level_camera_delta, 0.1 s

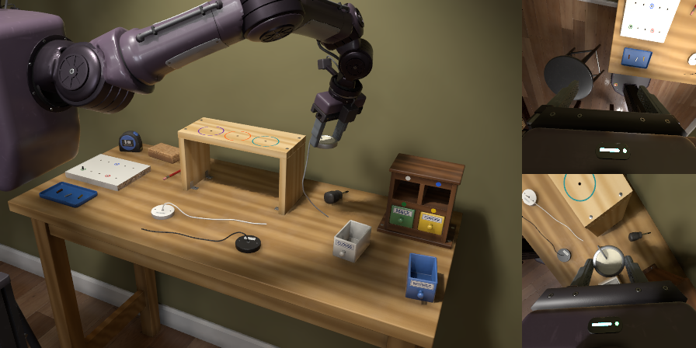R 154 412 1044, -19 94 28, 83 0 56, 58. L -657 319 1221, 0 100 0, 92 0 -39, 110. Camera 646, 0 44 90, 100 -1 0

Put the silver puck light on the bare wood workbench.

R487529470500500500490 L500499499500500500500
